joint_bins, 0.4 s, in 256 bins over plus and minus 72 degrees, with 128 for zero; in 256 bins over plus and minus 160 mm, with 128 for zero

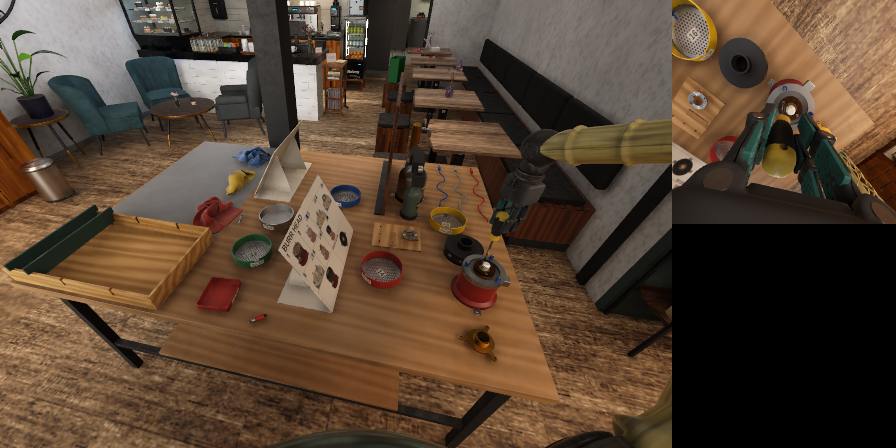R joints 166 63 -8 101 -66 -64 -83, 602 -671 296, 0 0 -100, -100 1 0, 31. Torso joints 760. Base. Head -16 40. Camera 132 -25 818, 74 -21 -64, -27 -96 0

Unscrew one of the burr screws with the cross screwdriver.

128 137 136 127 119 118 50 1 127 128 128 128 128 128
